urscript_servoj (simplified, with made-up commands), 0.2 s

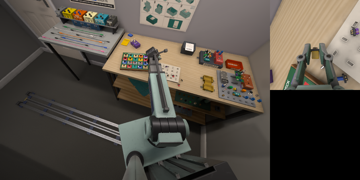R joints 15 83 62 61 -39 -53 -84, 693 -290 80, 37 -62 -69, -90 -6 -43, 20. Torso joints 687. Base. Camera 18 152 790, 47 -13 -87, -27 -96 0
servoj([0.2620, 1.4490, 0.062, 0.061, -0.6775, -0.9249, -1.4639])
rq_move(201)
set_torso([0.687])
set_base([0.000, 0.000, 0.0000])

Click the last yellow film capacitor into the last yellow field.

servoj([0.2380, 1.4679, 0.066, 0.064, -0.6146, -0.9886, -1.2857])
rq_move(255)
set_base([0.000, 0.000, -0.0001])
